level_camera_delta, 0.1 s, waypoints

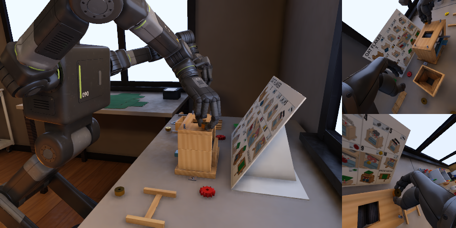R 96 211 622, 0 100 0, 61 0 -79, 17, tips 14 29 124, 24 62 125, 6 61 125, -10 43 56, -22 42 51. L 120 155 958, 0 100 0, -68 0 73, 26, tips 15 -26 124, 24 -67 125, 6 -67 125, -10 -40 66, -22 -39 59. Base. Camera 377, -1 28 96, 100 2 0

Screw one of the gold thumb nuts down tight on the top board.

R499500501501610500486t504516495i498491497m500496498r500500500l500500500 L501501499499498500501t500500500i500501500m500500500r500500499l500500500 B500500500
